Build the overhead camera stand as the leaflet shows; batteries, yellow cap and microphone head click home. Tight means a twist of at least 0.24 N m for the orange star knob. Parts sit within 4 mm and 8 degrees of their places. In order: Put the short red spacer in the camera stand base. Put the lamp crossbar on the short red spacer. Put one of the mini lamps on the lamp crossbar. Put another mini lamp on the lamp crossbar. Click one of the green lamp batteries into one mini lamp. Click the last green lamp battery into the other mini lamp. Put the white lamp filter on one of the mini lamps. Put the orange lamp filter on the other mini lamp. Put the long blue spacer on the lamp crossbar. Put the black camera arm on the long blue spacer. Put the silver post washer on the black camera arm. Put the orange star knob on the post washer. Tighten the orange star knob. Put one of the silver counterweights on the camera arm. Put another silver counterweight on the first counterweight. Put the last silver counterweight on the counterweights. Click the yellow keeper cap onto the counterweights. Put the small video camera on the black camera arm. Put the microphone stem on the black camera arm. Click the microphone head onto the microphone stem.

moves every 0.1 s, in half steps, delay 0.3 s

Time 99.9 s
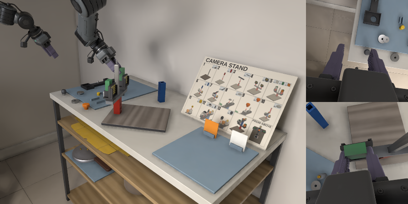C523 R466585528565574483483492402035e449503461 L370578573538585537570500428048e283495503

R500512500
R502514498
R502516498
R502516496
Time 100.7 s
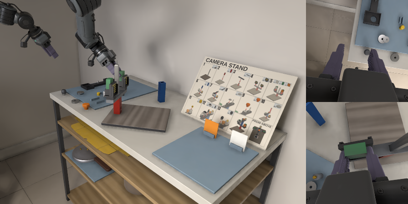C523 R466590529565574480483489402035e444503464 L370578573538585537570500428048e283495503

hold
hold
R504502496506500501500
R503496494510500501500
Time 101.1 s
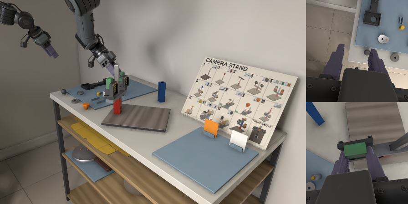C523 R466591529565573479483487402035e443503466 L370578573538585537570500428048e283495503

R503492492512498499500
R501492490514500496500
R501492490512500497500
R499494492510500499513
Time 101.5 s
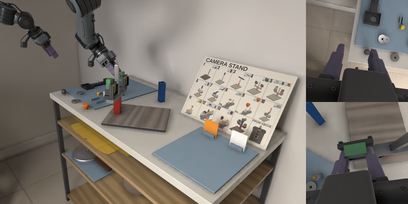C523 R466590529564574482483491402035e445504463 L370578573538585537570500428048e283496503

hold
hold
hold
R500498502
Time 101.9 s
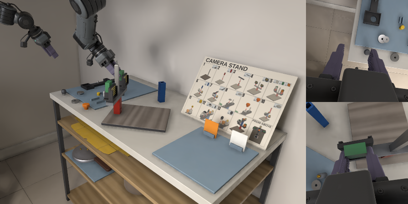C523 R466588527566574489484500401035e450504458 L370578573538585537570500428048e283495503

R490488503
R478474502
R465462496
R454456483498498502500
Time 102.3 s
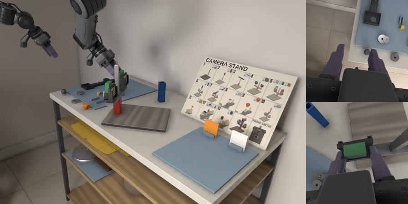C523 R466588527566575489483500401048e450504458 L370578573538585537570500428048e283495503

R446456450497496508500
R448462415495494513500
R469474391494492515500
R495482382496492517500
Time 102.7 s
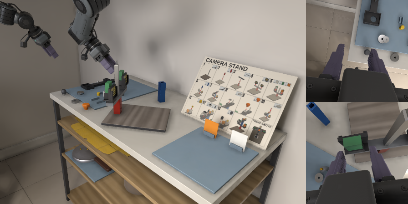C523 R458581526565575489484500401048e453503457 L370578573538585537570500428048e283495503

R522492379496492517500
R541500383494492515500
R549504386496492515500
R550504392498492514500
